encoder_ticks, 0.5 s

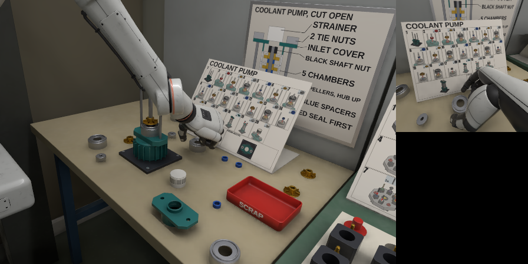R joints 27 28 116 100 31 -91, 685 -139 49, 30 50 -81, 86 -51 0, 46, tips 21 20 177, 22 113 178, 9 61 106, -14 57 93, -30 56 85. Torso joints 437. Base. Camera 46 -711 457, 68 61 -41, 69 -72 7
2352,2371,3366,3188,2396,1014,46,21,20,177,22,113,178,9,61,106,-14,57,93,-30,56,85,437,0,0,2048

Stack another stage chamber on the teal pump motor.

2354,2411,3352,3232,2407,957,46,21,20,177,22,113,178,9,62,105,-15,57,94,-29,56,84,437,0,0,2048
